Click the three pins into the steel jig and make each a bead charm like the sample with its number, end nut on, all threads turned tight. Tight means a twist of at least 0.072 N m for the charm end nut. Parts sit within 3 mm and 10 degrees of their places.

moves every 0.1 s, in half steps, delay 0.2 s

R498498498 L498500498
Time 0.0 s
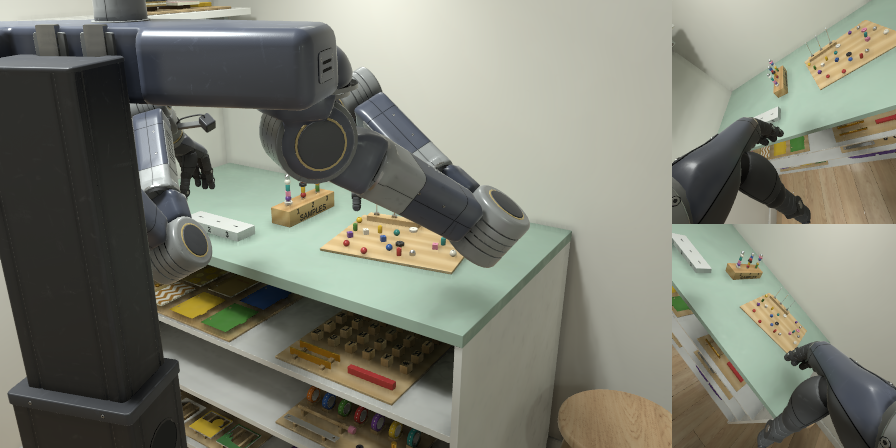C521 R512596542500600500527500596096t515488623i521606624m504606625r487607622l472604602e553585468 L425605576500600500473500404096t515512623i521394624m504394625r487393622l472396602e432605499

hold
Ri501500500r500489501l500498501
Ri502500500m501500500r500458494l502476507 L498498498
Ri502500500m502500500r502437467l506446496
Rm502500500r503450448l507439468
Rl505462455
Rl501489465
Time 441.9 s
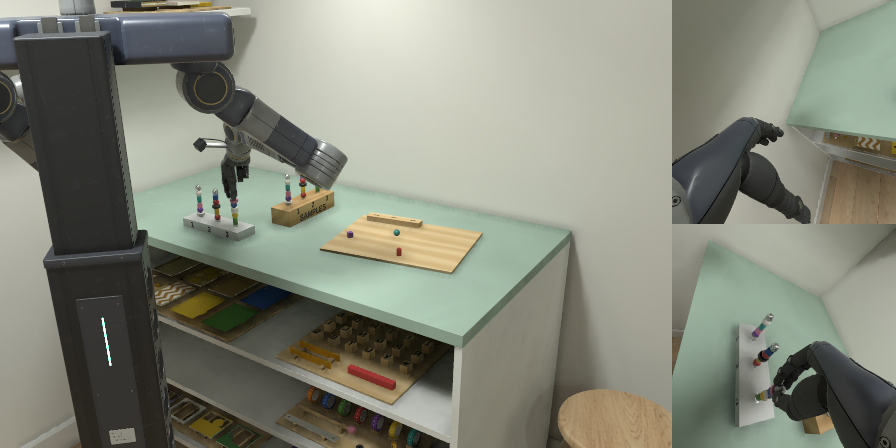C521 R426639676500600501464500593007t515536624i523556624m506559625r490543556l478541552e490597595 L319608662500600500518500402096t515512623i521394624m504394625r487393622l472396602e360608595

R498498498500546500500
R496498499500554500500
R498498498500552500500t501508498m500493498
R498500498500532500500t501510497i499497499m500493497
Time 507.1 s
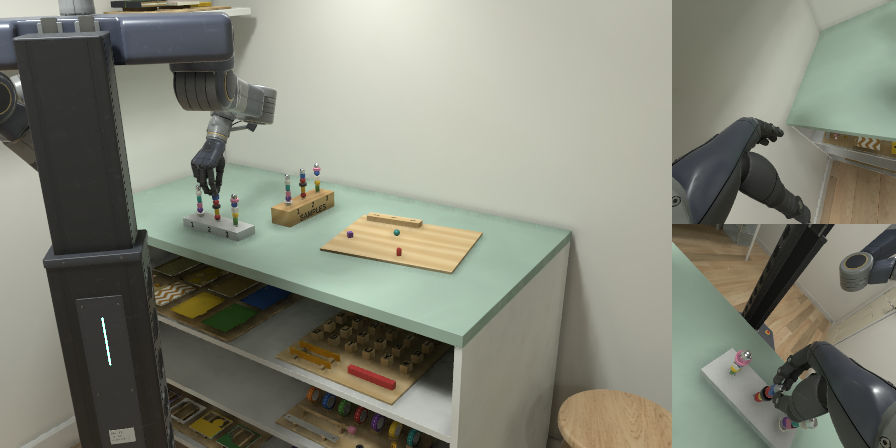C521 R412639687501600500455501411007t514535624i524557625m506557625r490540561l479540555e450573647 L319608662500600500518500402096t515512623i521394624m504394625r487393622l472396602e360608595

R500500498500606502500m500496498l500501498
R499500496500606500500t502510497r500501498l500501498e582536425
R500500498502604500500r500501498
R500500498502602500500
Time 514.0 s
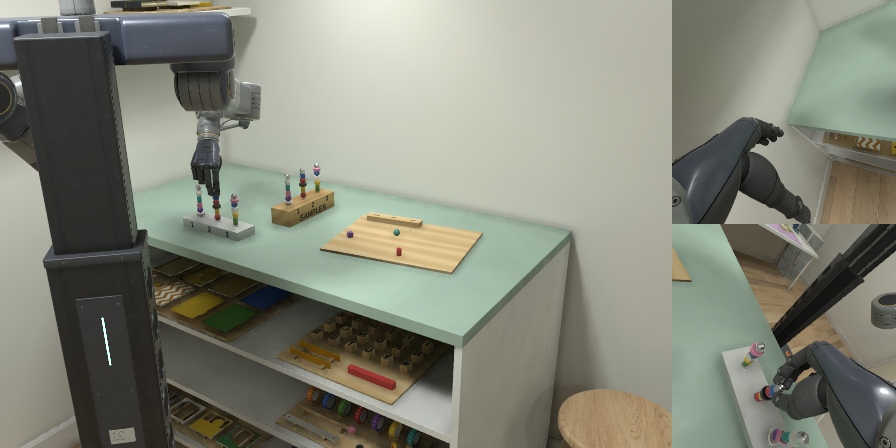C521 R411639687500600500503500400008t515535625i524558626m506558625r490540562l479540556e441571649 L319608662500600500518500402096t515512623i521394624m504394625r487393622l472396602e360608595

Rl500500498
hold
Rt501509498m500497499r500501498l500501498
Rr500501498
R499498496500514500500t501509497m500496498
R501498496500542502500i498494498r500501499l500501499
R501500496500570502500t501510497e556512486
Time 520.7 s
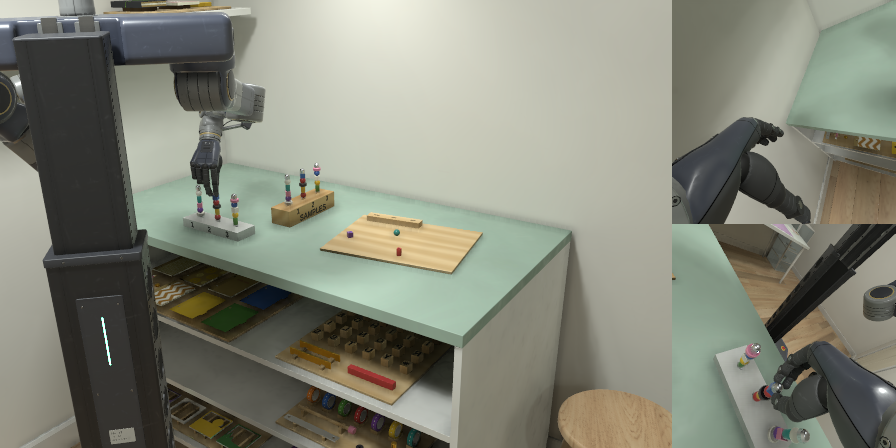C521 R411639687499600500499500400011t515533624i524560626m506559626r490540566l479539560e442572649 L319608662500600500518500402096t515512623i521394624m504394625r487393622l472396602e360609595

R502500498t501507498i499494498m500497498
Rt502515495i498490497m499494496r500500498l501501498
Rr500500497
Rt502517494i498491497m499493496l501500497
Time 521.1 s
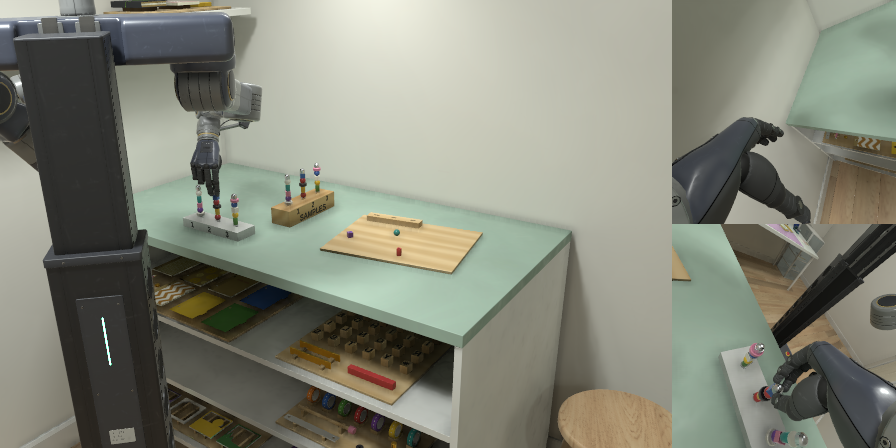C521 R411639687500600500503500400008t515533625i524558626m507555626r490540566l479539560e441572649 L319608662500600500518500402096t515512623i521394624m504394625r487393622l472396602e360609595

Ri498490496r500500497l500500497
R499498496500506500500r500500497
R500498498502528500500r500500497l500500498
R502498498502548500500t504516495i497491497r500500497l500501498e534504495
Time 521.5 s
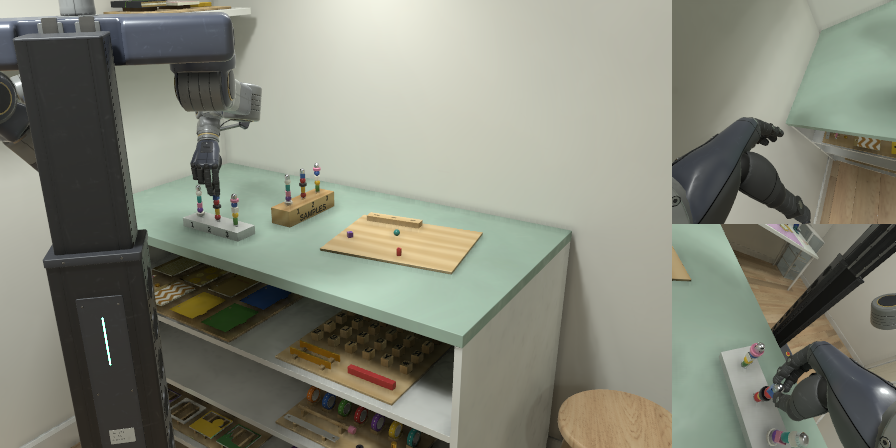C521 R411639687500600500503500400005t514535624i525557626m506554625r491540563l479539556e441572649 L319608662500600500518500402096t515512623i521394624m504394625r487393622l472396602e360609595

R501498496500556502500
R500498498500556502500t506518494i497490497m500492496r499501498l500501498
R500498498500556500500m500491495r499501498l500501498
R500498498500558500500t507516495i498490497m500492496
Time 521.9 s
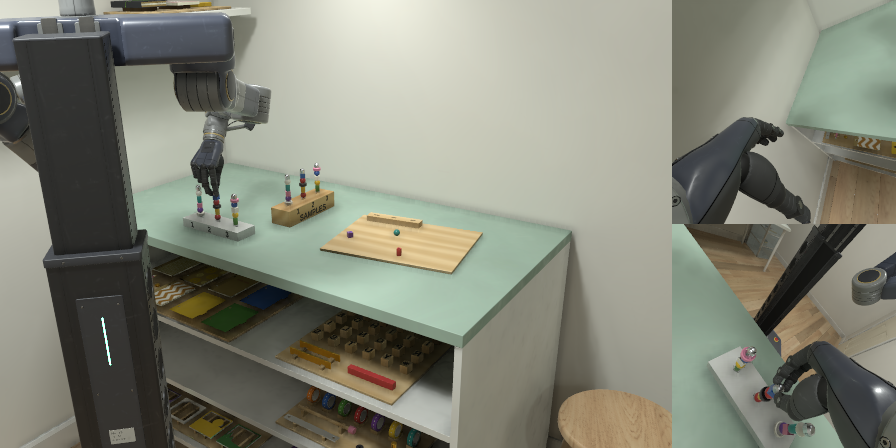C521 R411639687500600500473500404006t512536624i524557626m506555625r491540559l479540554e448573648 L319608662500600500518500402096t515512623i521394624m504394625r487393622l472396602e360609595

R500498498502558500500t508517494i498490496m499491495r500501499e555518474
R500498498502550502500t508520492i498489495m499489494l500501499
R500498498500528502500t509522491i497488495m499488494r500502499
Rt509523491
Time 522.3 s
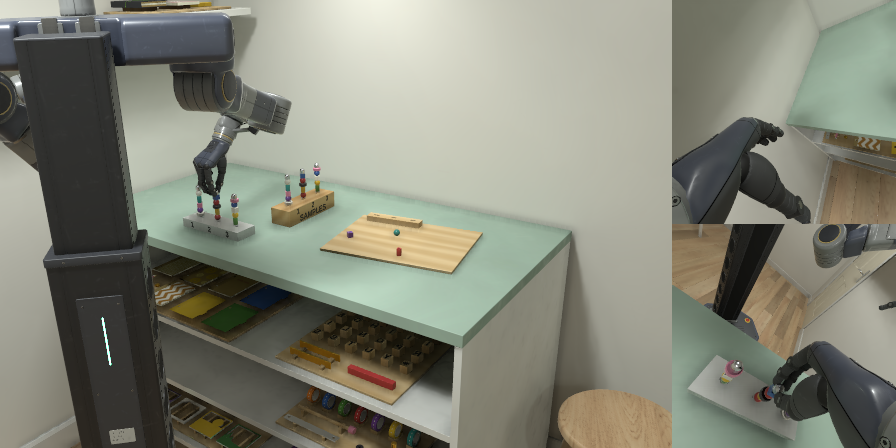C521 R411639687500600500434500425006t512535624i524556626m506556626r490541557l478541552e460578643 L319608662500600500518500402096t515512623i521394624m504394625r487393622l472396602e360609595

Rm499487494
hold
hold
Rt509521492i498489496m499489494
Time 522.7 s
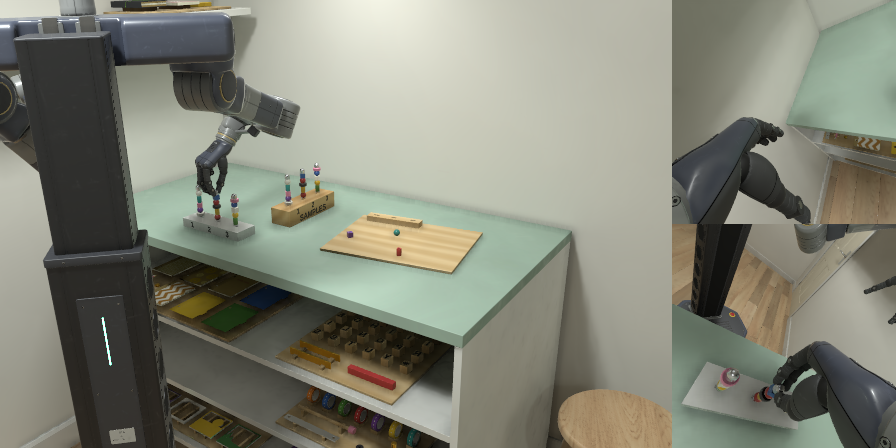C521 R411639687499600500425499433005t512536624i524556626m506556626r490543556l478542551e463579641 L319608662500600500518500402096t515512623i521394624m504394625r487393622l472396602e360609595

Rt504509497i499495498m500495497
Rt500499500i500501500m500501500
Rt500498500i500502500m500502500
Rt500497500i499503500m500503500
Rt500496500i499503500m500504500
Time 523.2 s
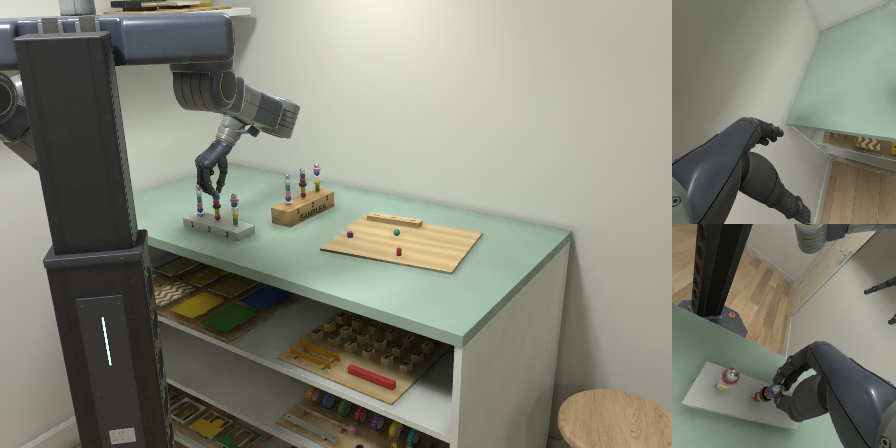C521 R411639687499600500426500433008t511534624i524558626m506557626r490543556l478542551e463579641 L319608662500600500518500402096t515512623i521394624m504394625r487393622l472396602e360609595

Rt502496500i500505500m500506500r500498502l500499501
Rt502498501r500498506l501498505
Rt503500501r500500505l500499503
Rt502501500r500500503l501498505
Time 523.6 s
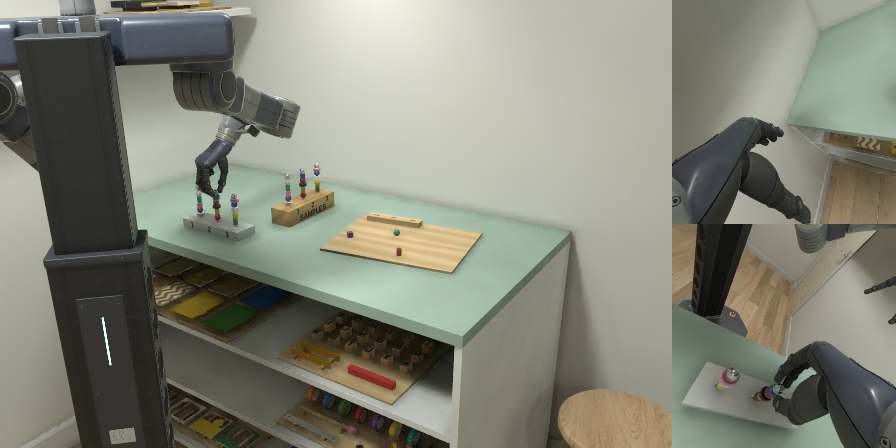C521 R412639687499600500426500433017t512530624i524562626m506562626r490541557l478541552e463579641 L319608662500600500518500402096t515512623i521394624m504394625r487393622l472396602e360609595

Ri500499500r500500502l500499504
Rr500500502
Rr500500502l500500502
Rr500500502
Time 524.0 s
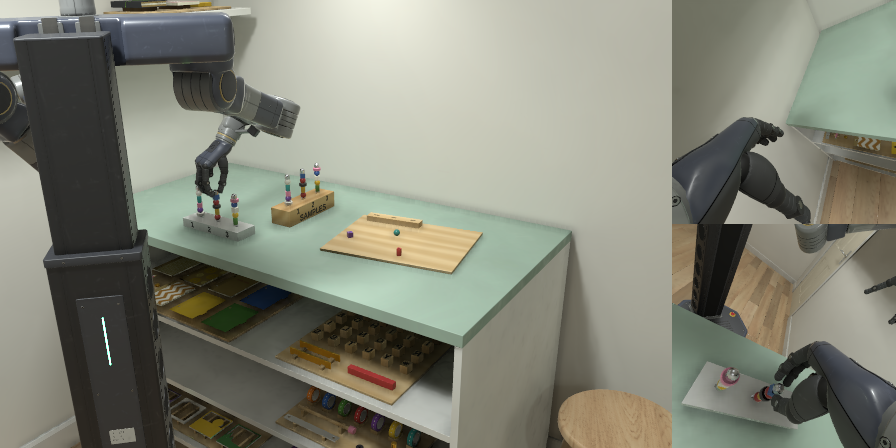C521 R411639687499600500426500433018t515531624i524564626m506564626r490541562l479539557e463579641 L319608662500600500518500402096t515512623i521394624m504394625r487393622l472396602e360609595

Rr500500502l501500501
Rt500498500i500502499
Rm500501499r500499501
Rt500501500i500497500m500497500r500499501
Rt500505500m500495500
Ri500496500
